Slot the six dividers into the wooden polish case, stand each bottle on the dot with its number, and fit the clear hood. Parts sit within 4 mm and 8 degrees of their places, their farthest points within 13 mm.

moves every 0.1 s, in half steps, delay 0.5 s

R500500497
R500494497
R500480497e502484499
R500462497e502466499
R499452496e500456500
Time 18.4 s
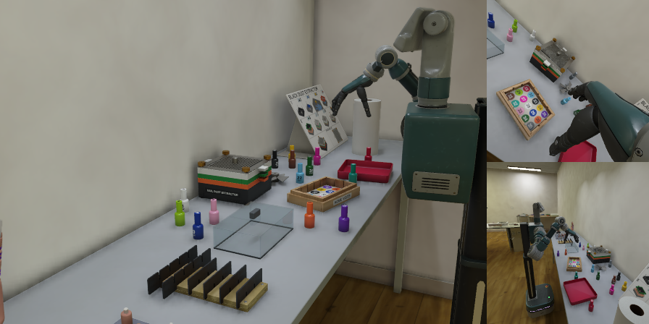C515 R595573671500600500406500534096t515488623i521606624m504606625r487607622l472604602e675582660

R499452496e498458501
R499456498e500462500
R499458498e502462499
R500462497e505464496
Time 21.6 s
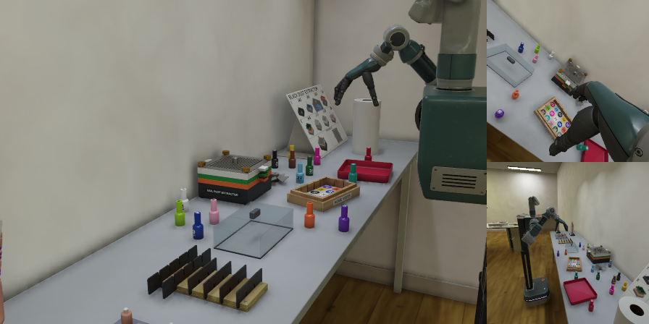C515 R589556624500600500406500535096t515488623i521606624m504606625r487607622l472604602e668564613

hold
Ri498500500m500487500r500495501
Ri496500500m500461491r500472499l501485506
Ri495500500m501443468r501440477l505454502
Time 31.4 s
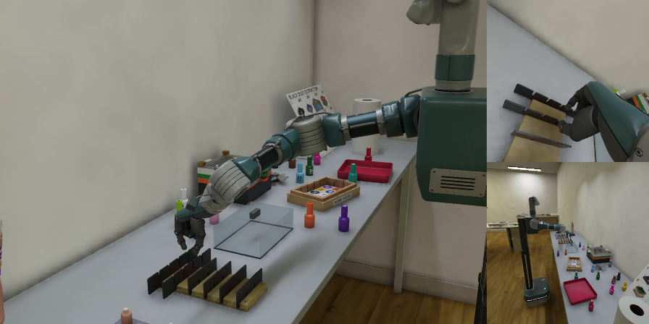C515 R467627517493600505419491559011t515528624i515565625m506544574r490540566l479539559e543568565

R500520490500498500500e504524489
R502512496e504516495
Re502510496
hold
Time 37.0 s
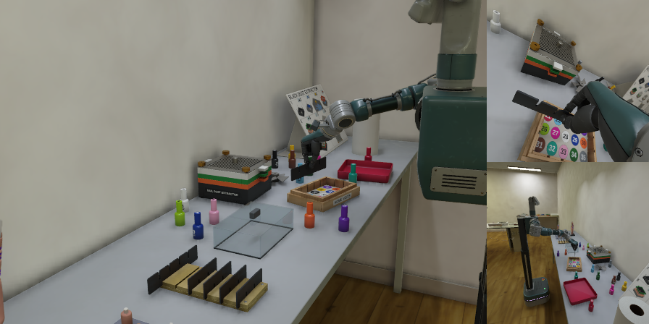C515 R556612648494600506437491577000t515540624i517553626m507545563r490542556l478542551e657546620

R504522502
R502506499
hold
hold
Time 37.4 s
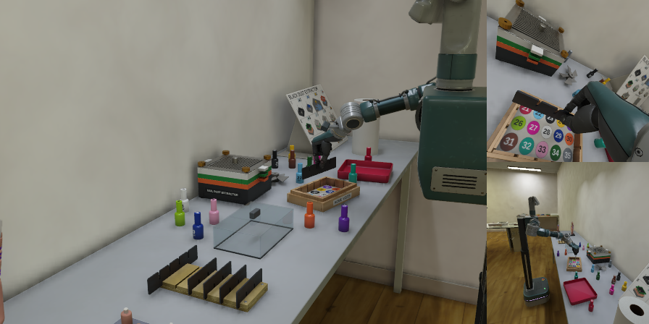C515 R566617663495600506438492578000t515540624i517553626m507545563r490542556l478542551e661546618

hold
hold
R499498496
hold
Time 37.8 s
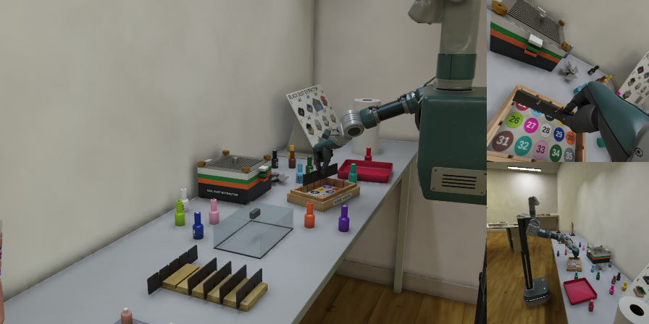C515 R567623665495600507438492578000t515540625i517553626m507545563r490543556l478542551e660546619

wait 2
R498502501504496502500
R499506506508494501500
R501510504
R501510502503498500500
R500510500
R500510497
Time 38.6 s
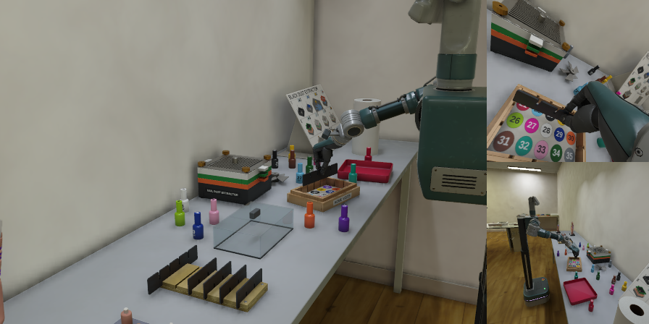C515 R567623664495600507438491578000t515540625i517553626m507545563r490543556l478542551e660546619

R500510497
R502510496
R502508496
R500508497
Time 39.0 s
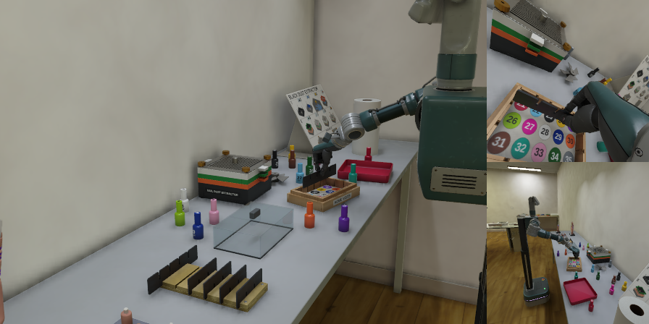C515 R567625666494599510436488576000t515540625i517553626m507545563r490543556l478542551e659546619

R499508496
R499506496
R500508497497500502500
R503510498496500505500
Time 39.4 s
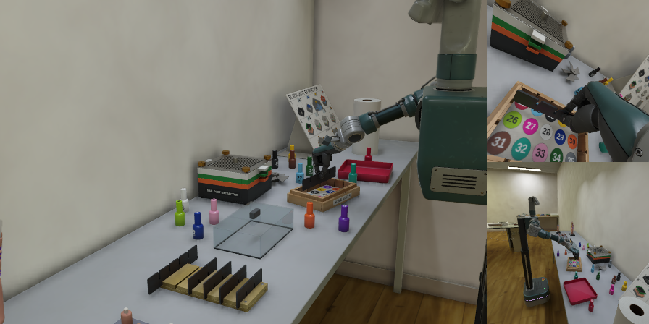C515 R567628666494599510436488576000t515540625i517553626m507545563r490543556l478542551e658547620

R503508498
R503502498498500501500
R500498497
hold
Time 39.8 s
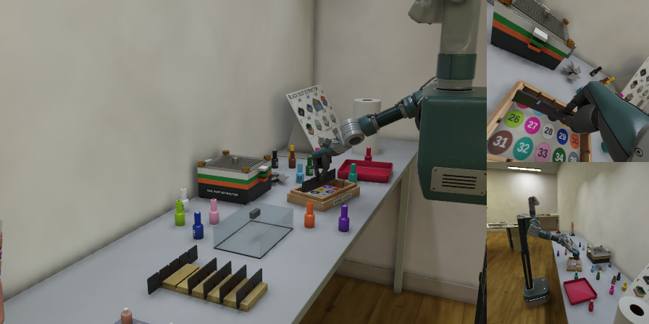C515 R566629666494599510436488576000t515540625i517553626m507545563r490543556l478542551e658547620

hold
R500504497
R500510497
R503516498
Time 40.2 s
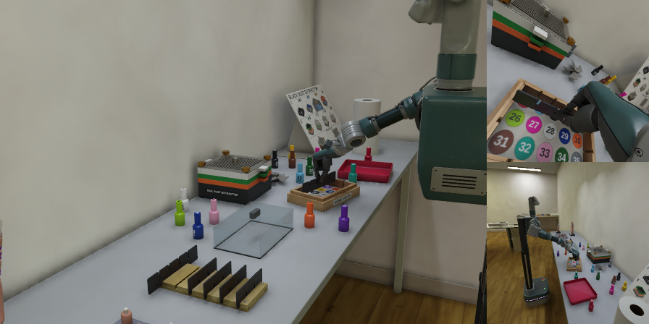C515 R567631666492599508436489576000t515540625i517553626m507545563r490543556l478542551e658547620

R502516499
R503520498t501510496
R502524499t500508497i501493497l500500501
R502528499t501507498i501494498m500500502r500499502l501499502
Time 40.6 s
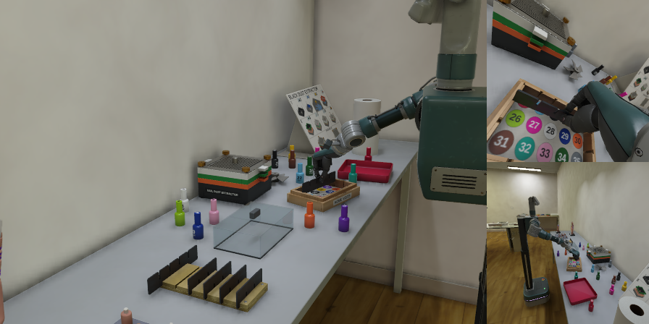C515 R567632666492599508436489576000t515540625i517553626m507545563r490543556l478542551e657547620

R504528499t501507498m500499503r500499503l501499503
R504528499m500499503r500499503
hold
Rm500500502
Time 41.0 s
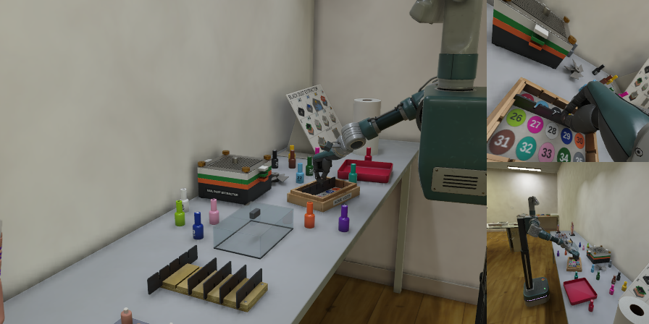C515 R566633666491599508436488576000t515542624i517550625m507545563r490543556l478542551e656548621

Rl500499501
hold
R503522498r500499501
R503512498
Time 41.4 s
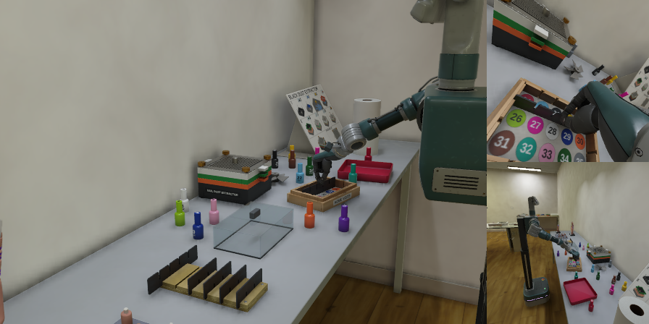C515 R566633666490599508436487576000t513538625i518547624m507544567r490542559l479541554e656548621

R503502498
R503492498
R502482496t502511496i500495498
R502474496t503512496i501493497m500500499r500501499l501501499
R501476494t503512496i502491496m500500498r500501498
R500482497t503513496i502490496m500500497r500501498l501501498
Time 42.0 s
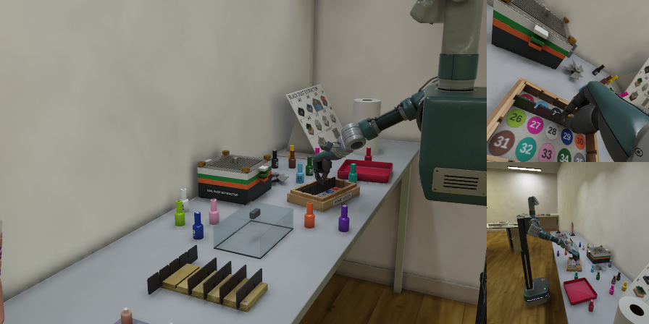C515 R566633666490599508436488576000t513538625i517548624m507544568r490541560l478540554e656548621

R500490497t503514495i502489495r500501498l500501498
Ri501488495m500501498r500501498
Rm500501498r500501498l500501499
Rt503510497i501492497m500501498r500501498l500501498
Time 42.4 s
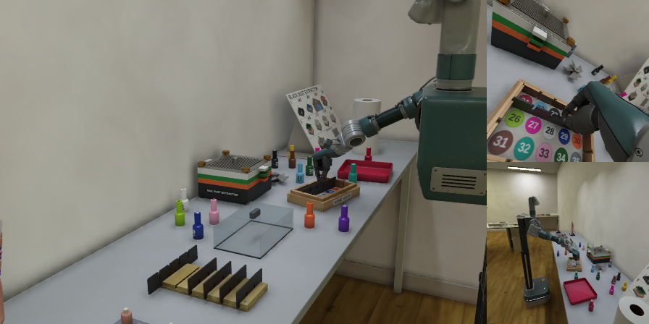C515 R567629666492599508436489576000t513540624i517550625m507544567r490542560l478540554e658547620

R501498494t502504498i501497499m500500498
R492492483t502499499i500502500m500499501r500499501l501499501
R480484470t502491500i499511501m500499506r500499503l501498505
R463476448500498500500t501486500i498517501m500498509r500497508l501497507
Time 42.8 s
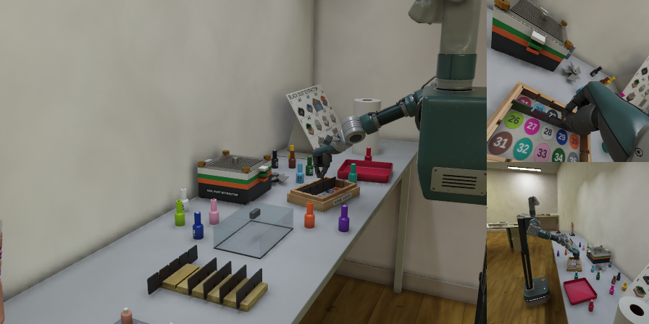C515 R567628666492599508436489576000t513541624i517550625m507545564r490543557l478541552e659546620

R449470430t501487500m500499505r500498505l500499505
R440474418500498500500t500492500i499509500m500500502r500499503
R433482413500496500500m500500502r500500502l500500502
R434490410500496500500m500500504
R434494410500496500500m500500502r500500502
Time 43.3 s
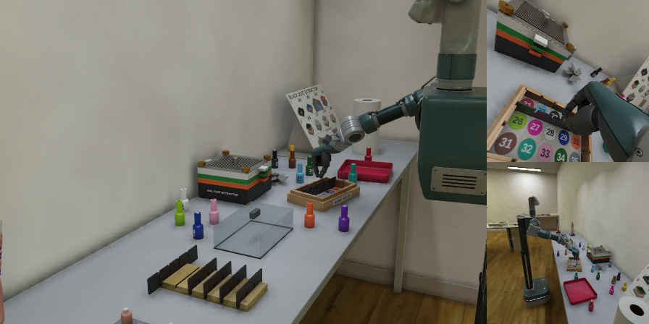C515 R564626662492599508436489576000t514537624i516556626m507544566r490542558l479540553e658547620

R434496410500496500500m500500502r500500502l500500501
R434494410500496500500
R434494410499494498500t500501500e423520514
R434494410499494498500
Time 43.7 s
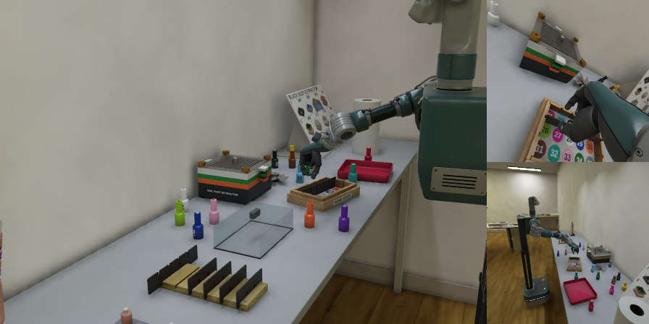C515 R553621647492599508435489575015t515526624i515568626m507543570r490541563l478540557e653549622

R434494410500494500500
R435496409
R435496409500494500500
R434496410502494499500
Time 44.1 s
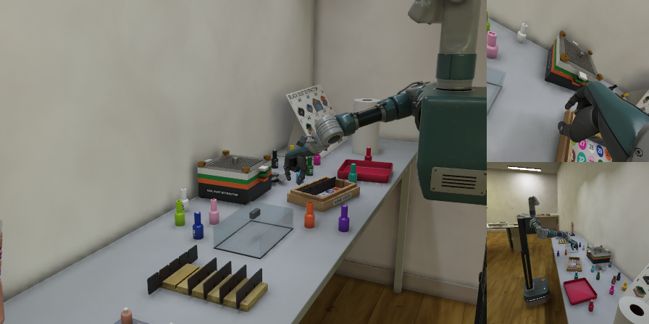C515 R537620626491599507432489573015t515526624i515569626m507543574r490541566l478539559e635556626

R435496411502494499500e403516481
R434494410500494500500e402512474
R434494410500494500500e404514467
R435496409e407518460
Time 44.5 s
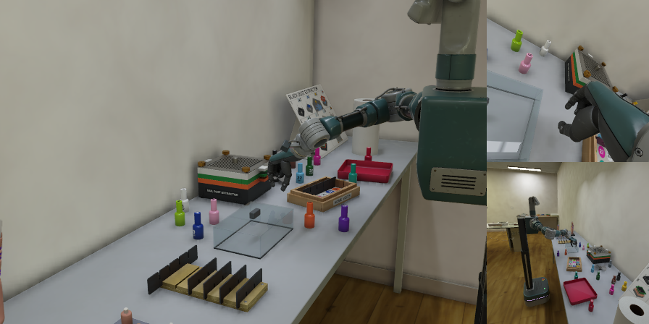C515 R522619607491599507429489570014t515527624i515569626m507543574r490541566l478539559e615561626

R436496410500496500500e409514454
R434496410500494500500e413512448
R434498410500494500500e417510445
R434498410500494500500e420508438
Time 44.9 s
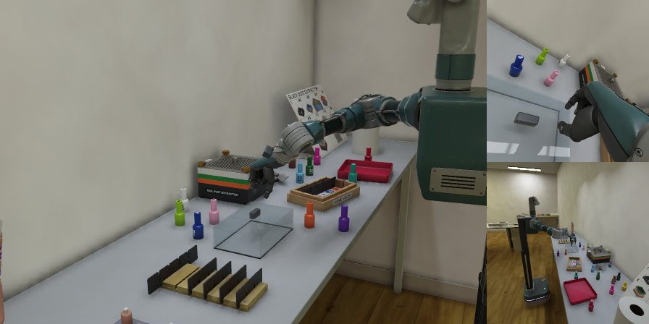C515 R508618589492599507426489567014t515527624i515569626m507543574r490541566l478539559e593564621

R436498410e423504433
R436496410500496500500e427502427
R435496409500494500500e433504423
R434496410e436500416
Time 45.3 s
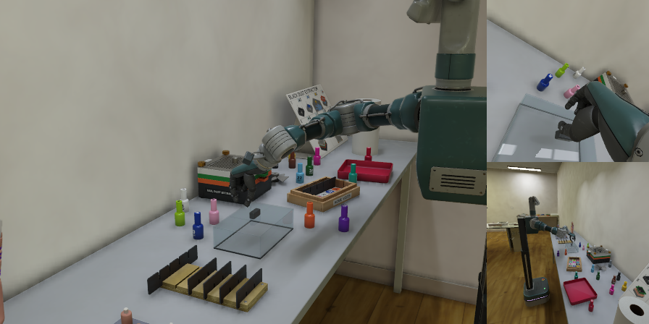C515 R496617572492599507424490564014t515527624i515569626m507543574r490541566l478539559e578567612

R435498411500496503500
R435498411500496503500
R439504413
R442512418500498500500
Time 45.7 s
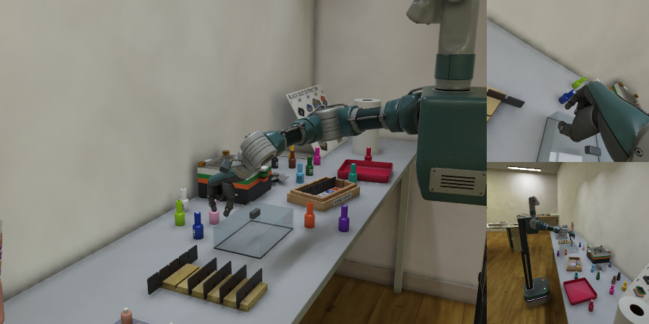C515 R480617551493600506422490561014t515527624i515569626m507543574r490541566l478539559e557568594

R456532436e475506418
R470548457501498502500
R484550479
R496540491
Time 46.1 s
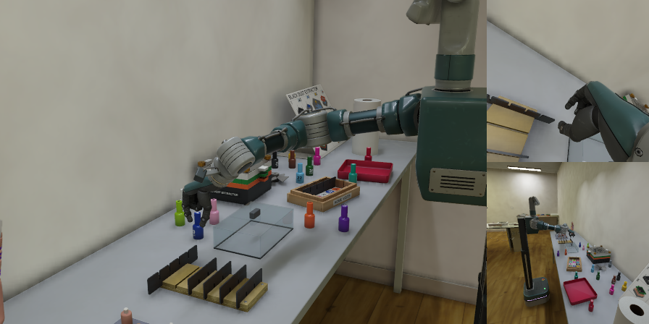C515 R466617532492600506420490559014t515527624i515569626m507543574r490541566l478539559e546568574

R500522497
hold
hold
hold
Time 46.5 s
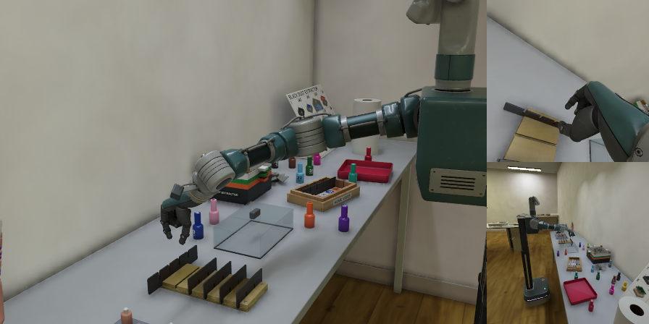C515 R457624520492599506419490558014t515527624i515569626m507543574r490541566l478539559e542571560

hold
hold
R504500502
hold
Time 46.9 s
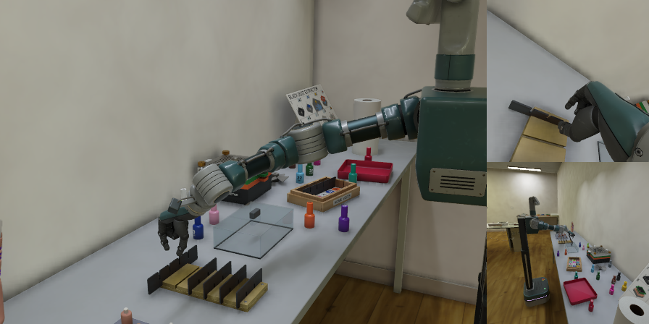C515 R456628520492599506419490558014t515527624i515569626m507543574r490541566l478539559e543572559

hold
R503500498
hold
R503502498t500501501i500497500
R500514497500498500500t500504501i500495500
R499528496t500504500i500494500
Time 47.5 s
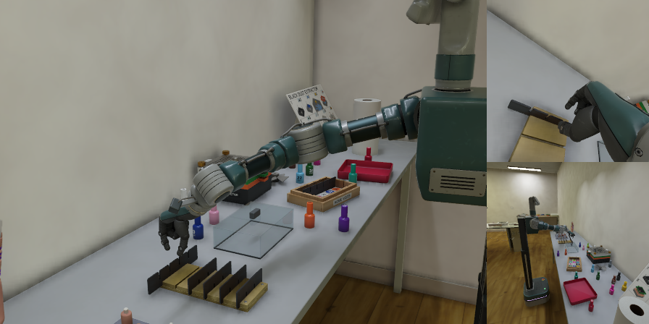C515 R456628520492599506419490558014t515527624i515569626m507543574r490541566l478539559e543572560

R499534496500498500500t500506500i500494500
R500532497t500506500i500494500
R502528499i501494500
R503520498t500505500i501494500
Rt500506500i501494500
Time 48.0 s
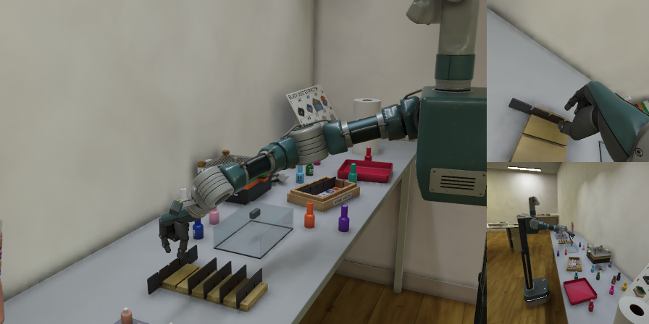C515 R456632520492599506419490557009t515529625i515565626m507543574r490541566l478539559e543574559

R502502499t500506499i501494499
Rt500506499
Ri501494498
Rt501509497i501489497m500501498r500500498l501500498
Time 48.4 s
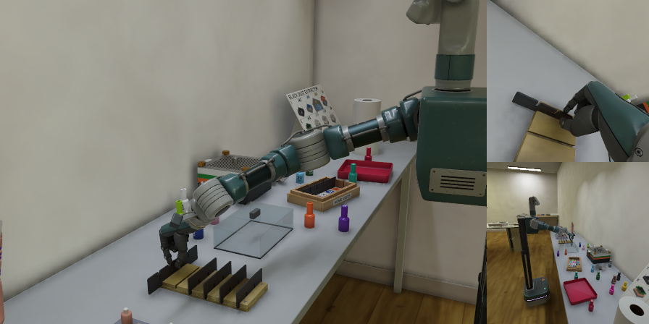C515 R456638519492599506418490557000t515535625i516558626m507543574r490541566l478539559e544577557

R504496499t502513495i503484494m500500497r500500497
R503480500m500500497l501500497
R504460502t501514495m500500497r500500497
R509436508m500500497r500500497l500500498e495466526
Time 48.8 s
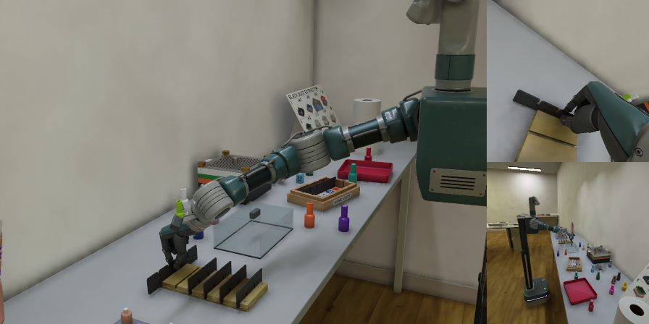C515 R456638519492599506418490557000t515539625i517554626m507543574r490541566l478539559e544577557

R518420517m500500497l500500498e497456542
R534422537t502514495m500500497r500500497l500501498
R551436557499502498500
R563456573499504498500t503514495i499486495m500500497r500501497l500501498
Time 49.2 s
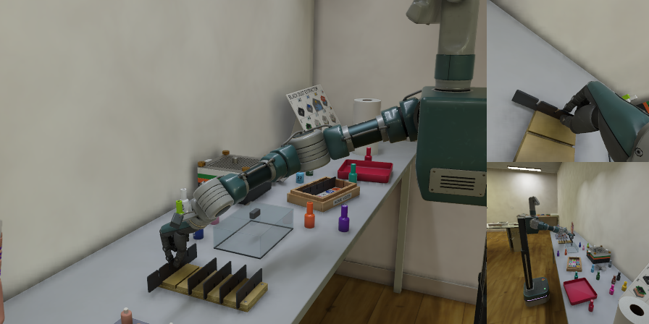C515 R456635520492599506418490557000t516540624i519552626m507543571r490540563l479539557e544577557

R569472581500504500500
R573484583500504500500e553494596
R573490583500504500500t504514495i502486495m500501498r499501498l500501498e556490590
R573492583502504499500e562492584
